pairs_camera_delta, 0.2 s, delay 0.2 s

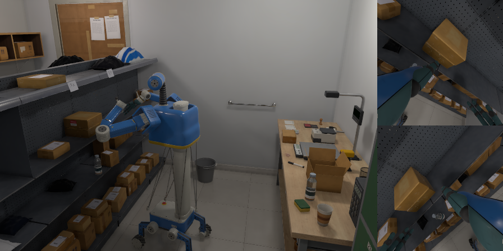R -558 -146 2631, -52 53 -67, -51 44 74, 30, tips 56 104 74, 27 144 97, 4 153 102. L -601 -106 2512, 13 -3 99, 76 -64 -12, 30, tips 55 -104 74, 27 -144 97, 4 -153 102. Base. Camera 1249, -1 -95 -32

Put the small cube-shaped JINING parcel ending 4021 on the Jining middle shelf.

R: position x=-1 y=+18 z=+7 rotation rx=-0.1 ry=+0.1 rz=-0.1 grip=-1 thumb thumb_x=+0 thumb_y=+0 thumb_z=+1 index index_x=+0 index_y=-1 index_z=+0 middle middle_x=+0 middle_y=-1 middle_z=+1 | L: position x=-5 y=+15 z=+3 rotation rx=+0.3 ry=-0.5 rz=-0.9 grip=-1 thumb thumb_x=+1 thumb_y=+0 thumb_z=+0 index index_x=-1 index_y=+0 index_z=+0 middle middle_x=+0 middle_y=+0 middle_z=+0 | base forward=+0 left=+0 turn_left=+0.0
